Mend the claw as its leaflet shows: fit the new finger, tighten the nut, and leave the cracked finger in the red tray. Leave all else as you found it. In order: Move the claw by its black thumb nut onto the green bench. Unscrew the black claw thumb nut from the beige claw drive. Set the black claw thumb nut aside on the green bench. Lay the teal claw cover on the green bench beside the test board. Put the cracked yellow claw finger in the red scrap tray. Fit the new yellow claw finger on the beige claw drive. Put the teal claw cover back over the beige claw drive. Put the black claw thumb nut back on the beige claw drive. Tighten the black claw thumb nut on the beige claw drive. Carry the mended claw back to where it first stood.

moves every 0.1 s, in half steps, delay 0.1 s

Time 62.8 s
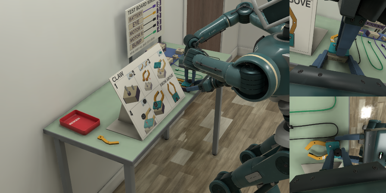C530 R548733694500600500596500471025e615651714 L547739695419539543547500588063e545674633

R500500500500396500500
R500500500500396500500
R500500500500396503500
R501500502500394503500e504506505
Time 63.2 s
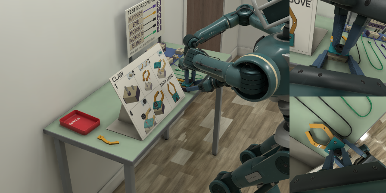C530 R548733694501600500589499545025e616654716 L547739695419539543547500588063e545674633

R500500500500394500500
R500500500500394500500
R500500500498396501500
R503500500498396501500
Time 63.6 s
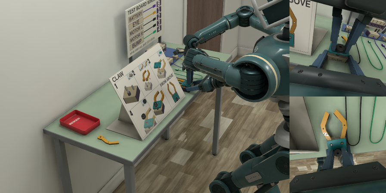C530 R548733694501600500533500594025e616656716 L548739695419539543547500588063e545674633

R503502500498396501500
R500500500498394501500
R501500502500394500500
R501498502500396500500e501502502
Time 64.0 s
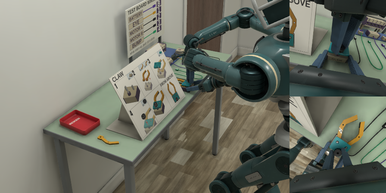C530 R548733694500600500458500591024e617658717 L548739695419539543547500588063e545674633

R500498500500396500500
R500496500500394500500
R500498500500394500500
R501496502500396500500
